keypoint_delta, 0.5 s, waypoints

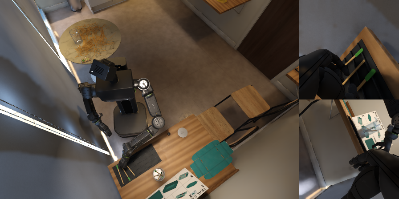R -399 1408 325, 10 89 -44, 83 -32 -45, 81, tips 13 -10 103, 18 89 104, 3 90 105, -11 90 102, -24 88 86. L -202 1340 51, 21 95 -22, 73 0 68, 10, tips 14 -23 90, 14 -56 92, 6 -37 62, -8 -33 56, -18 -33 50. Base. Camera 2205, 0 91 42, 100 0 0

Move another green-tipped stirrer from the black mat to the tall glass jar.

L499530500503501504496501498t500500500i501501500m500500500r500500500l501500499 B500500500
